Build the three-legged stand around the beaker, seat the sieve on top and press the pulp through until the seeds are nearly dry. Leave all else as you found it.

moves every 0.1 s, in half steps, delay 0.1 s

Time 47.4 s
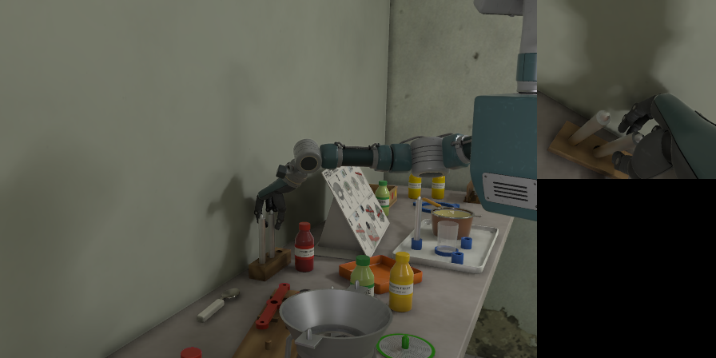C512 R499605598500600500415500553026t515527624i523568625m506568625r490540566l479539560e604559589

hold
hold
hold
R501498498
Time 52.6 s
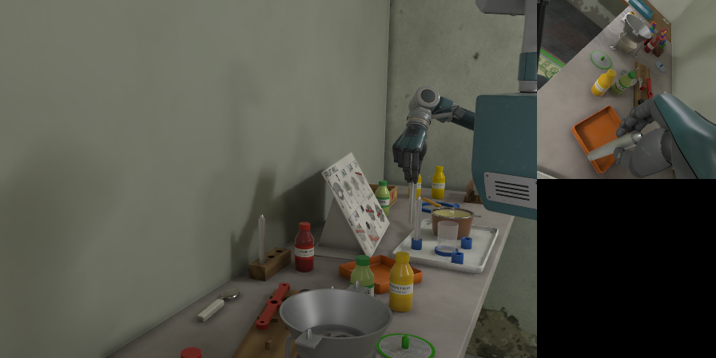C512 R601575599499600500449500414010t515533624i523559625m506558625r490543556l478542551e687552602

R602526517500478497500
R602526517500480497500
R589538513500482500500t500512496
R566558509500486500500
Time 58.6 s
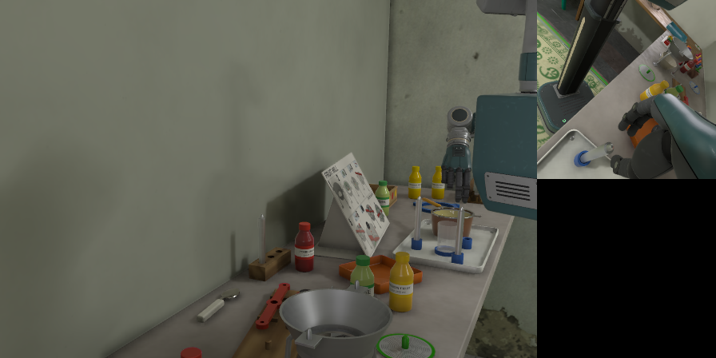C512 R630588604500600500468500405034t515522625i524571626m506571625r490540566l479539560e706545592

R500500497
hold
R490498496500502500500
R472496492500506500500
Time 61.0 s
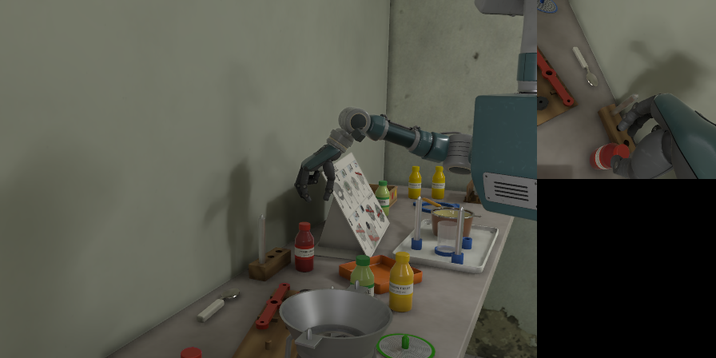C512 R526584588501600500400501492034t515522625i524571626m506571625r490540566l479539560e628559602

R392508494503556503500
R400508493504554501500
R416506493503546500500
R439504495502534501500e437474456
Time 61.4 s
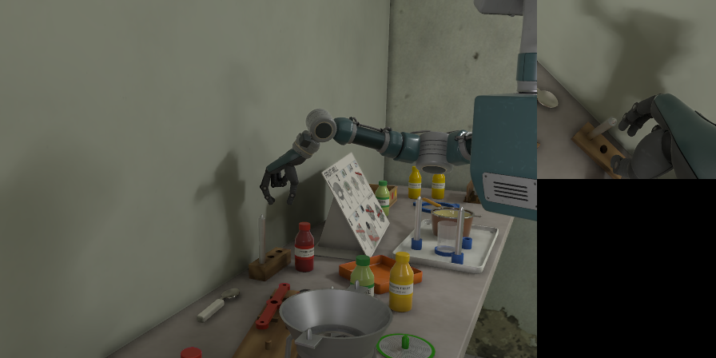C512 R503585587501600500406501533034t515522625i524571626m506571625r490540566l479539560e606556591

R464504498502520501500e463474476
R487502502
hold
hold
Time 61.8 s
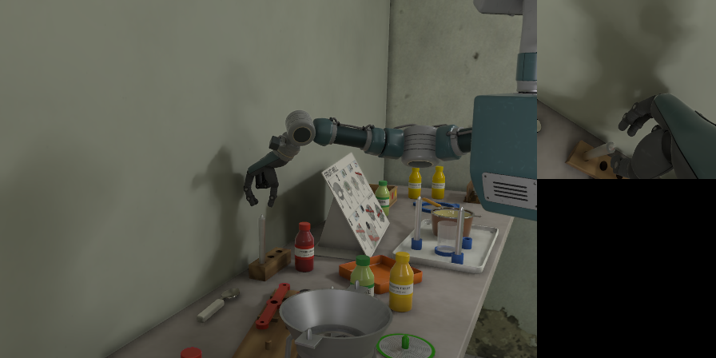C512 R493586586500600500412500548034t515522625i524571626m506571625r490540566l479539560e597551585

hold
hold
R497518500t500503500i500497500m500498500e498498499
R496540502t500504499i500497499m500499500l500500499e498500499
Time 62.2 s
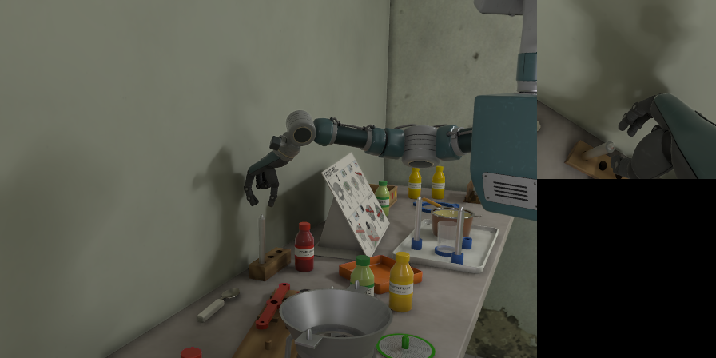C512 R493586586500600500412500548034t515522625i524571626m506571625r490540566l479539560e597551585

R499564502t501511498i499494499m500496499r500500498l500501498e498514496
R500578500t500501500i500499500m501500500r500500499l500501500e500520494
R501570498t501505499i500497499m500497499r500500499l500500499e501516496
R501548498t500496501i500502500m500500501r500500501l500500501e500512494
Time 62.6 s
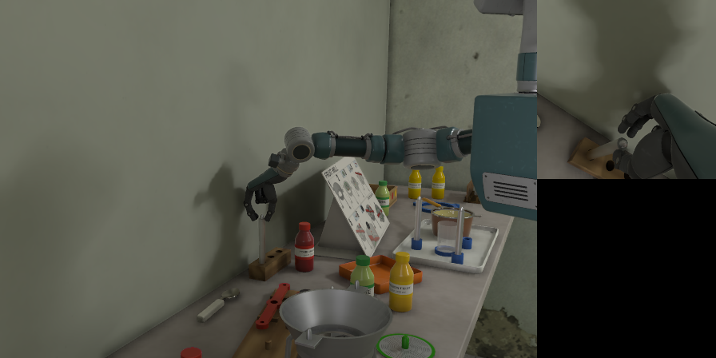C512 R492601587500600500412500548024t515529624i523566625m506569625r490540565l479540559e598554585

R503526497m500499501
Ri500502501l500500501
hold
hold
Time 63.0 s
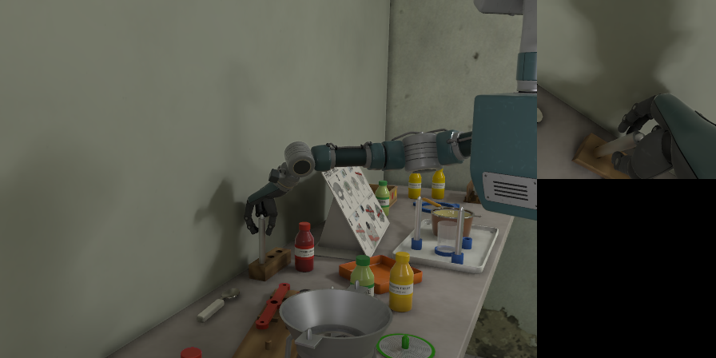C512 R493606587500600500412500548026t515526624i523568625m506568626r490540566l479539560e598555585

hold
hold
R501498498
R501496498
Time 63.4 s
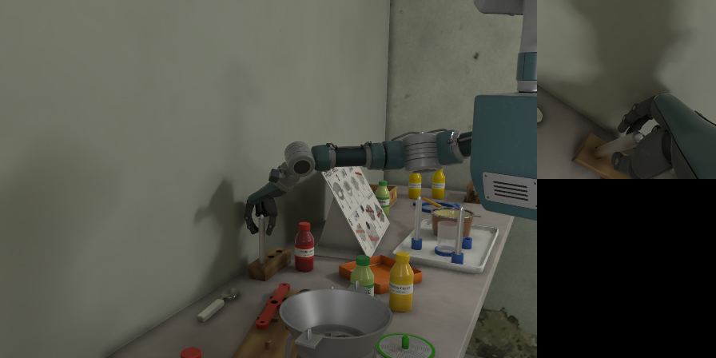C512 R493606587500600500412500548027t515526624i523568626m506568626r490540566l479539560e598555585

hold
hold
hold
Rt500505500i500495500m500494500
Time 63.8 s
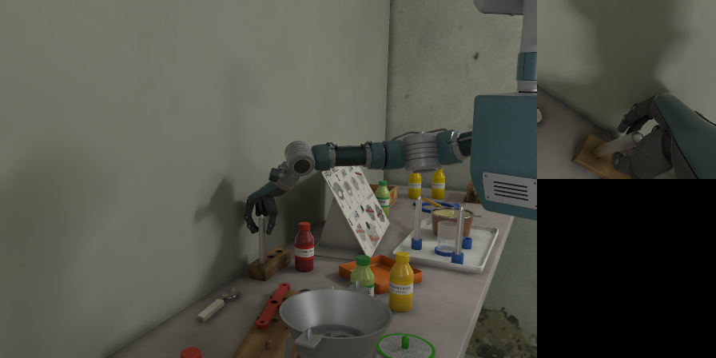C512 R493605587500600500412500548027t515526624i523568626m506568626r490540566l479539560e598555585

hold
Rt500505500i500494500m500494500
Rt500504500i500494500m500494500
Rt500504500i500494500m500494500
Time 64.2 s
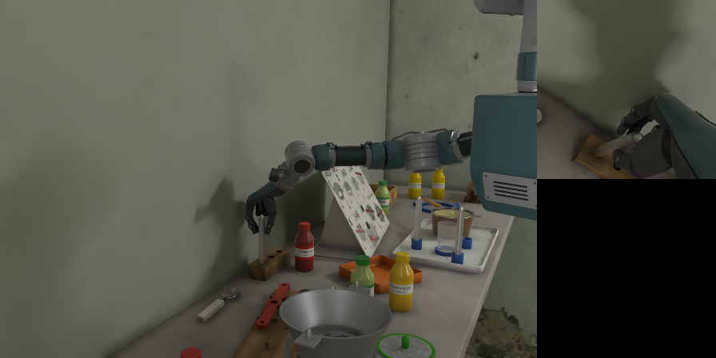C512 R493605587500600500412500548016t515531624i524562626m506561626r490540566l479539560e598555585

Rt500499500i500494500m500494500
Rt500503499i500498499m500498499
Rt500510497i499497498m500497497r500500499l500500499
Rt501516495i499496498m499496497r500500497l501500497
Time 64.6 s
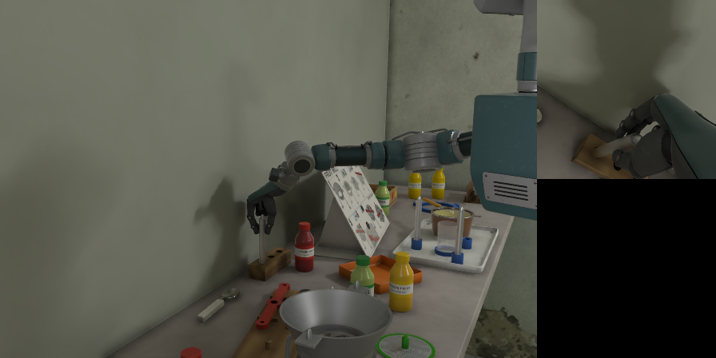C512 R493605587500600500412500548013t515530625i524557626m506557626r490540566l479539560e598555585

Rt501516495i499494498m499493497
Ri499493498r500500497l501501497
Rt501511497i499494498m500494497r500500497l501500498
Rt501509498m500495498r500500497l500500498
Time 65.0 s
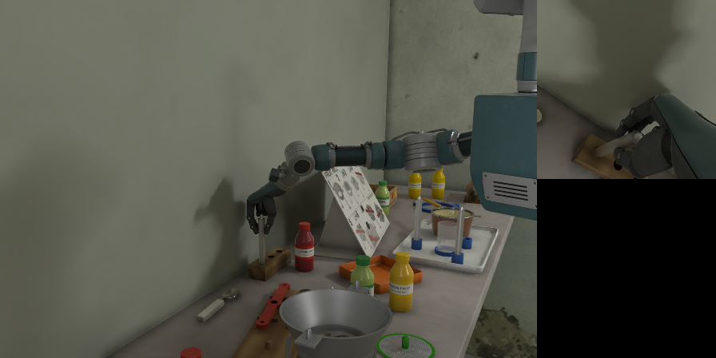C512 R493605587500600500412500548010t515533624i524558625m506558626r490540563l479540556e598555585

R501498498500502500500r500500497l500500498
Ri499496498r500500497l500500498
Rl500501498
R500488497r500501498l500501498
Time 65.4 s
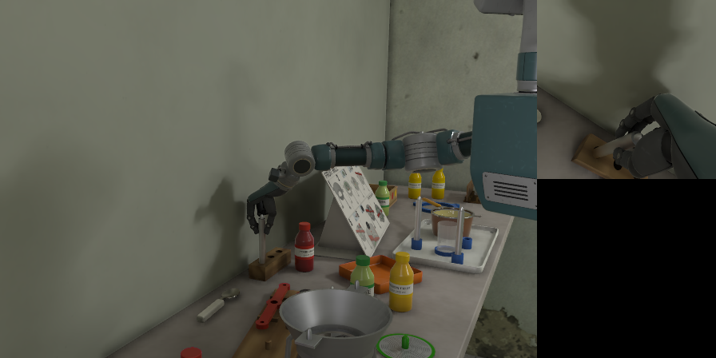C512 R493605587500600500413500549011t516533624i524558625m506558626r491540559l479540554e598555585

R501470496
R503442497
R504414498t500510497i499495499r499501499l500501499
R504396495t500511496i499494498
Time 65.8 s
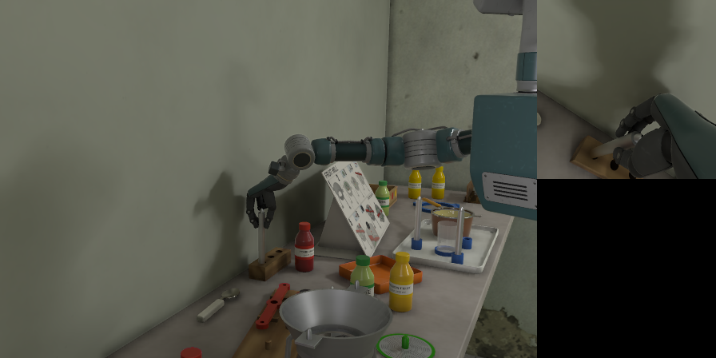C512 R493597587500600500413500549011t516533624i524558625m506558626r491541558l479541552e598550586

R502390494t500513496m500494497r499501499e493442508
R511390491500498500500t501514496i498493498m500493497r500501499e496442510
R523392486500494500500e510446516
R543408471500488500500r500501499
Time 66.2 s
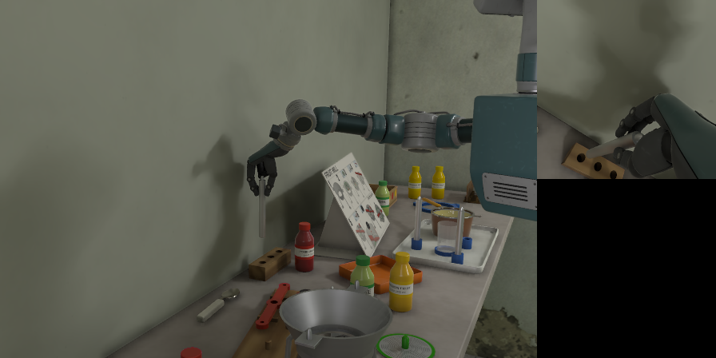C512 R495574586500600500412500548010t516533624i524558625m506558626r490542556l478542551e599538589

R568432458500480500500
R586458450498474499500
R595476445500472497500
R596484440500472497500
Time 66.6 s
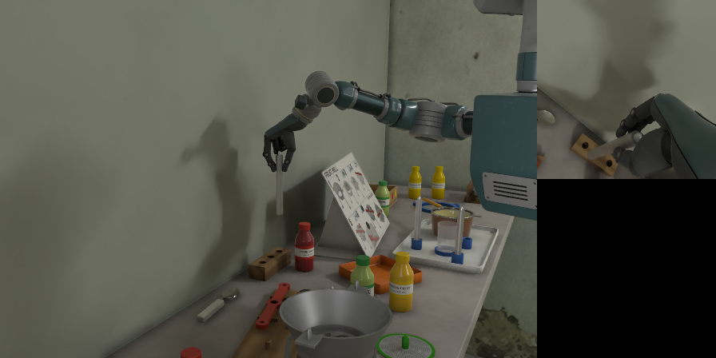C512 R507561579500600500407499536010t516533624i523559626m506558626r490543556l478542551e607536596

R595486439498472499500e561506534
R593488441498472499500
R591488444498472499500
R577490450498476499500
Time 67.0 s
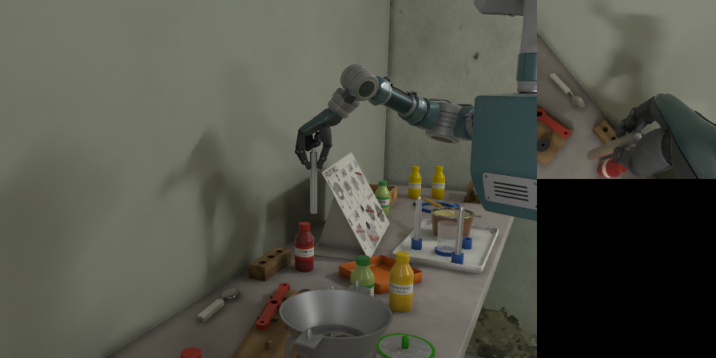C512 R528557567499600501401499516010t516533624i523559626m506558626r490543556l478542551e619538603

R557492462498482499500
R534496476500490497500
R513498488
R501500496498498499500
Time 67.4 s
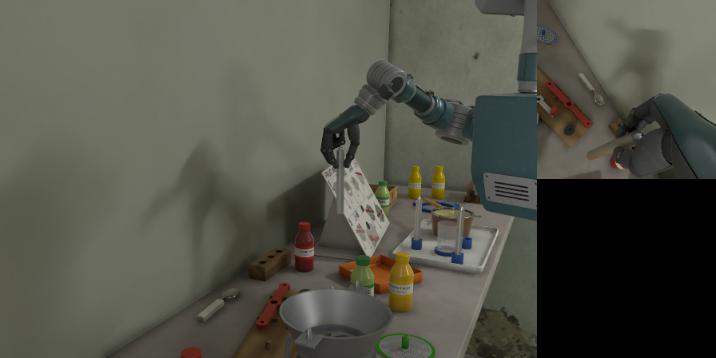C512 R541556559500600501400500502010t516533624i523559626m506558626r490543556l478542551e626539606

R498500496
Rt500513495i499492497
hold
hold
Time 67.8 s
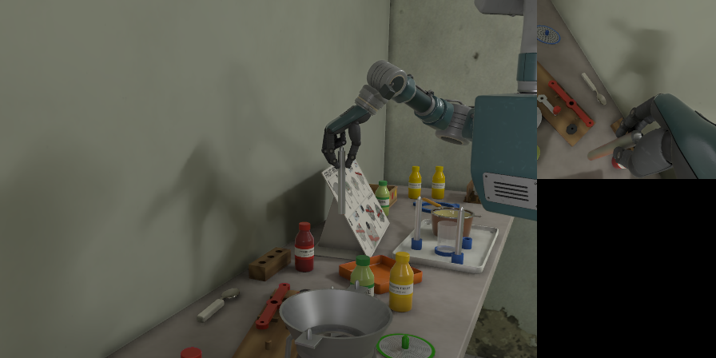C512 R541556559500600500400500501010t516533624i524558626m506558626r490543556l478542551e626539606

R498500496
hold
hold
hold
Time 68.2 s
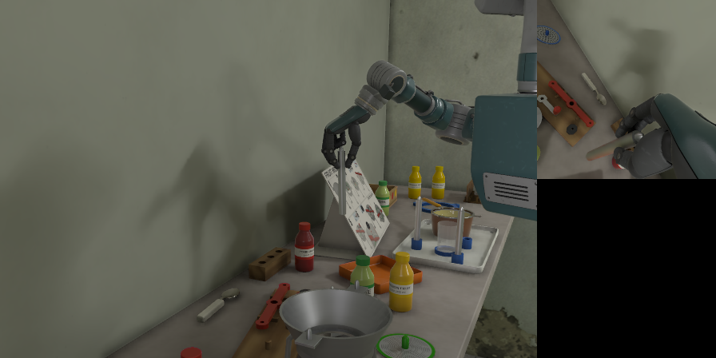C512 R541556559500600500400500501010t515533624i524558625m506558626r490543556l478542551e626539606

B500499500
B499496501
B499491503
B499486505
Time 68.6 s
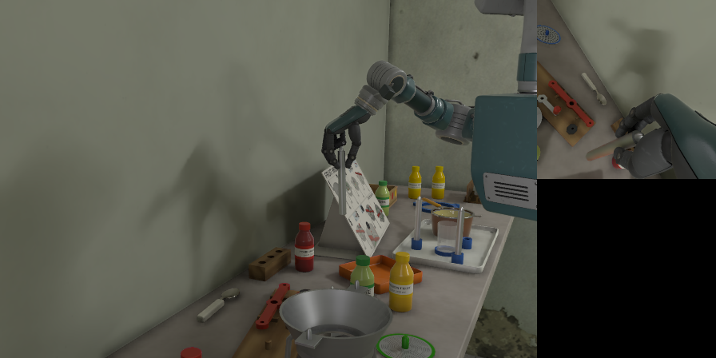C512 R541556559500600500400500501010t515533624i524558625m506558626r490543556l478542551e627539607

B498482506
R501498498 B497478507
B497474508
B496470509
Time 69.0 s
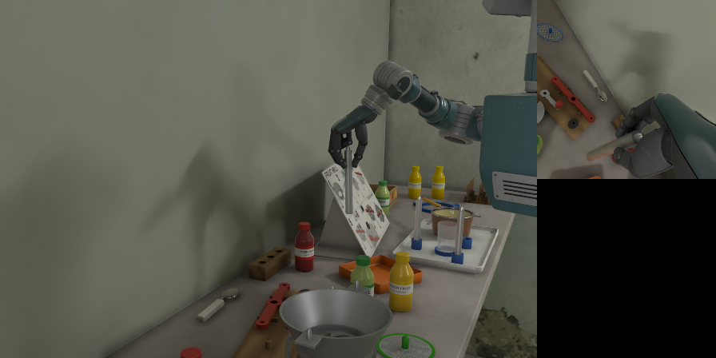C512 R547556561500600500400500499010t515533624i524558625m506558626r490543556l478542551e632539611

B496466510
B496462512
B495459513
B495456514
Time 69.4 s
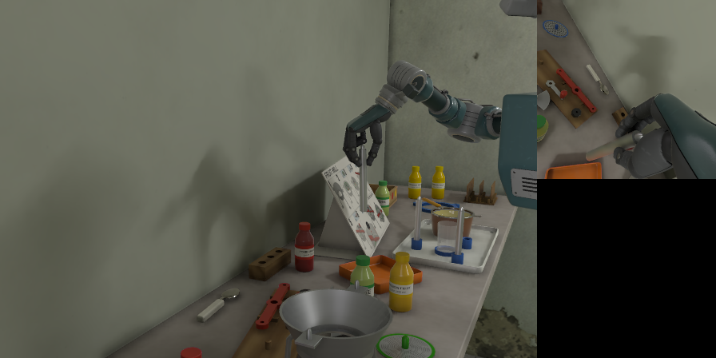C512 R558556567500600500400500496010t515533624i524558625m506558626r490543556l478542551e642539620

B495453515
B495450516
B494448516
B494446517
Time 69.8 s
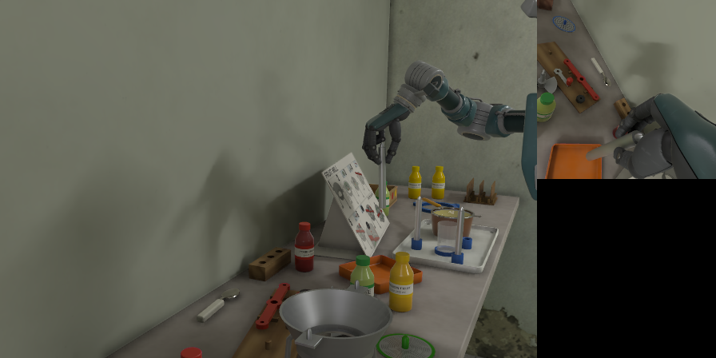C512 R570556574500600500400500492010t515533624i524558625m506558626r490543556l478542551e650539629

B494444518
B493442518
B493441518
B494441519
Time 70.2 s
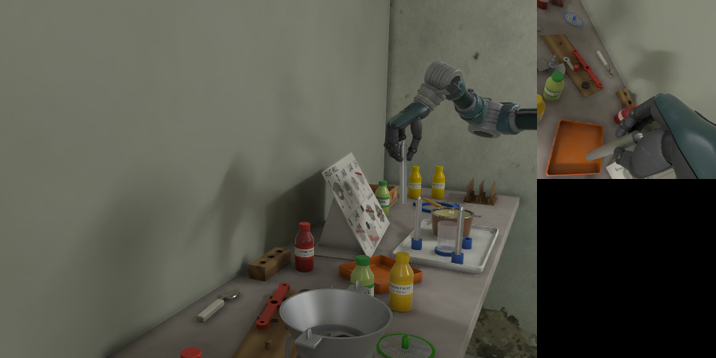C512 R588556585500600500401500486010t515533624i524558625m506558626r490543556l478542551e667539647

B494440519
B493440519
B493440519
B494441519
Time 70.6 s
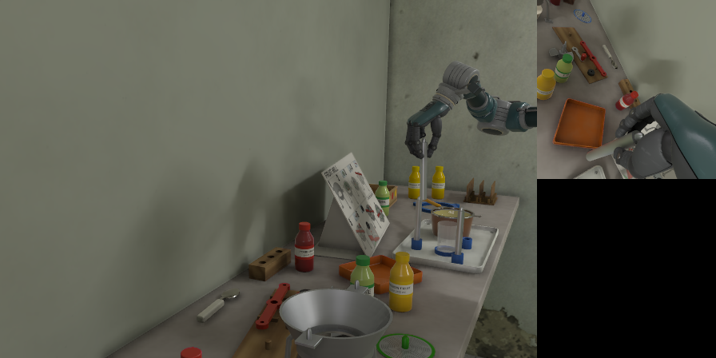C512 R605556597500600500402500480010t515533624i524558625m506558626r490543556l478542551e679539663

B494442518
B494444518
B494445517
B494447517
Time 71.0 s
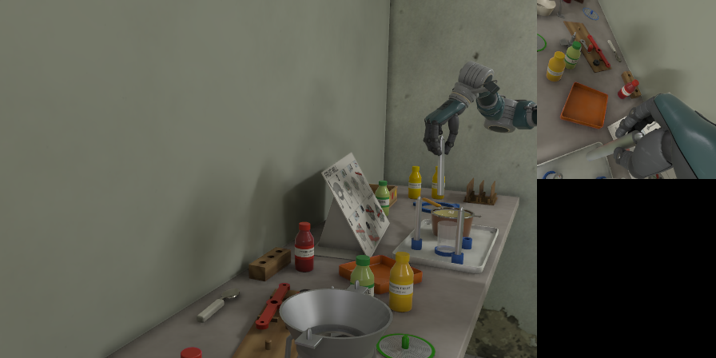C512 R620556610500600500403500475010t515533624i524558625m506558626r490543556l478542551e690539680

B494449516
B494452515
B495455514
B495458513
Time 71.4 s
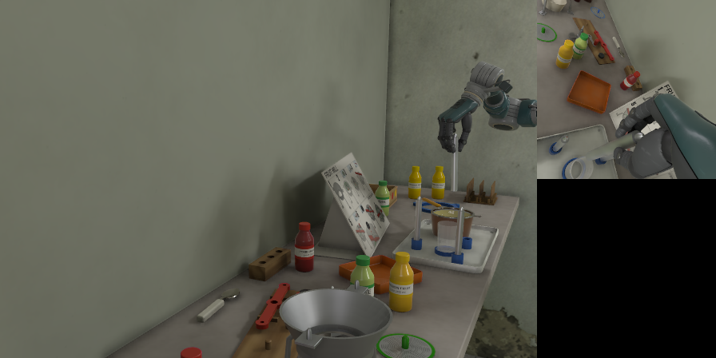C512 R632556621500600500405500470010t515533624i524558625m506558626r490543556l478542551e699539694

B496461512
B496465511
B496469510
B497473509
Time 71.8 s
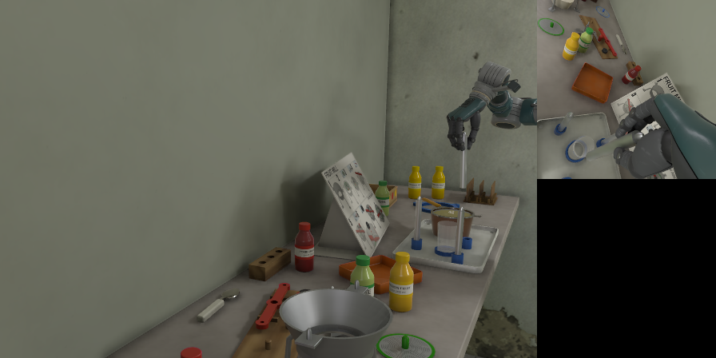C512 R641556629500600500406500467010t515533624i524558625m506558626r490543556l478542551e704539702

B497476508
B498480506
B498485505
B499490503
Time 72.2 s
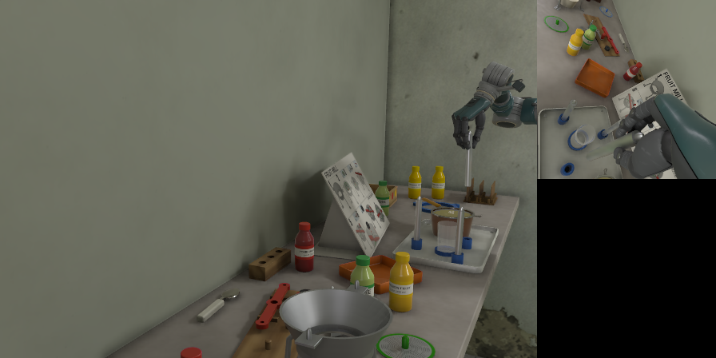C512 R646556635500600500406500465010t515533624i524558625m506558626r490543556l478542551e708539710

B499495502
hold
hold
hold
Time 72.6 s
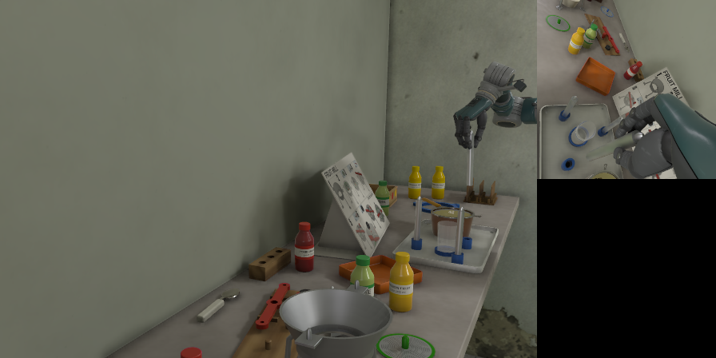C512 R648556636500600500407500464010t515533624i524558625m506558626r490543556l478542551e709539712

hold
R503516500
R504536498t501513496m500492496
R504560498
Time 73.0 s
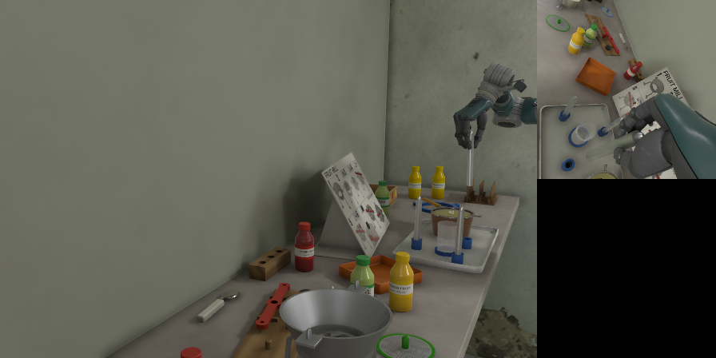C512 R648557636500600500407500464010t515533624i524558625m506558626r490543556l478542551e710540712

R504576501
R506592502
R507598504
R507596501
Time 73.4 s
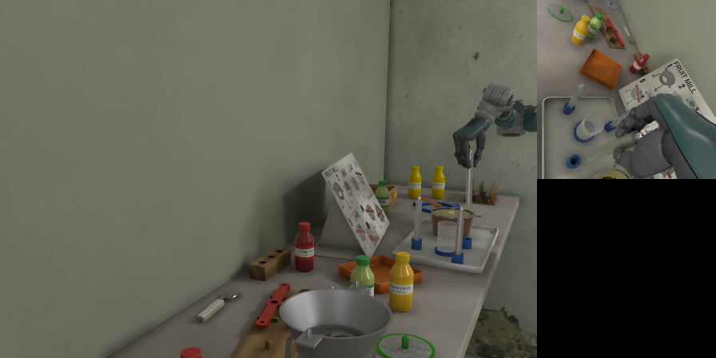C512 R649576637500600500407500464010t516533624i524558625m507558625r490543556l478542551e715553714

R507586501
R504566501
R503544500
R501522498
